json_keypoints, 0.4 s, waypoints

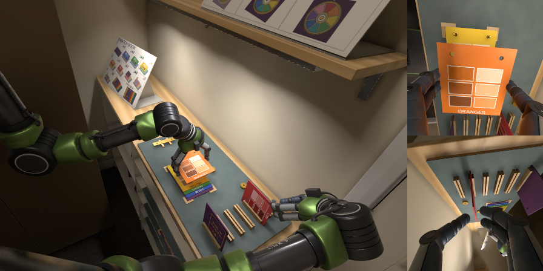R 675 -170 1032, -5 67 -74, -100 -5 2, 16, tips 0 -17 145, 12 16 146, -12 16 147. L 546 116 976, 12 0 -99, 99 2 12, 104, tips 0 60 146, 12 -61 147, -12 -61 146. Camera 263 -350 1527, 44 66 -61, 87 -48 11
{"right": {"points": [681.7, -250.1, 1120.5, 693.4, -168.9, 1031.2, 657.3, -170.7, 1032.1], "thumb": [0.0, -17.2, 145.3], "index": [11.5, 16.2, 146.3], "middle": [-11.5, 15.9, 146.8]}, "left": {"points": [532.1, 115.5, 1094.7, 607.9, 117.0, 982.9, 485.0, 114.1, 968.1], "thumb": [0.0, 60.0, 145.7], "index": [11.5, -61.1, 146.8], "middle": [-11.5, -60.9, 146.4]}}

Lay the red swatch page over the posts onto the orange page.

{"right": {"points": [681.9, -253.2, 1110.8, 695.3, -172.2, 1021.4, 659.2, -174.2, 1021.6], "thumb": [0.0, -16.8, 145.4], "index": [11.5, 16.8, 146.4], "middle": [-11.5, 16.1, 146.9]}, "left": {"points": [544.3, 126.1, 1057.6, 598.2, 128.8, 937.3, 489.0, 123.1, 938.0], "thumb": [0.0, 46.1, 147.2], "index": [11.5, -51.1, 148.8], "middle": [-11.5, -50.1, 148.5]}}
